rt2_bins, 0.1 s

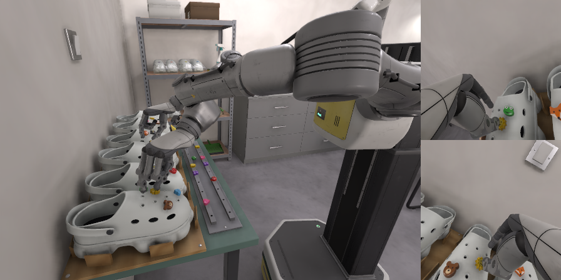R 796 -10 139, 31 22 -92, 92 16 35, 11, tips 16 33 133, 16 73 135, 7 47 80, -11 44 71. L 713 315 140, 26 29 -92, -55 -74 -39, 10, tips 16 -34 133, 16 -73 136, 7 -47 80, -11 -43 71. Camera 585 733 430, -3 -92 -39, -100 3 -1

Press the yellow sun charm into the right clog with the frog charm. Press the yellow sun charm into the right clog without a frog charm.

0 128 128 127 128 128 128 215 128 127 129 128 128 128 128 128 128 128 128 128 128 128 128 128 128 128 217 128 129 128 128 128 128 128 128 128 128 128 128
